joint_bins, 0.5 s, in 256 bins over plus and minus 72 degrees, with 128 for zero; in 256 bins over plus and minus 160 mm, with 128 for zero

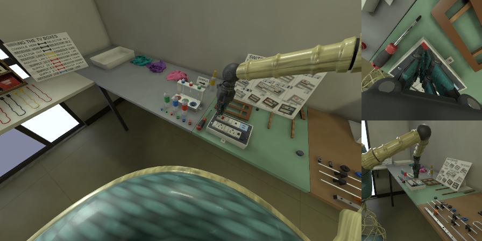R joints 120 26 52 108 -65 -64 -131, 676 -43 80, -8 -2 -100, 28 -96 -1, 4. Torso joints 579. Base. Camera 123 24 602, 60 20 -77, 31 -95 0

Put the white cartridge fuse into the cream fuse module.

128 128 128 127 128 128 128 0 128 128 128 128
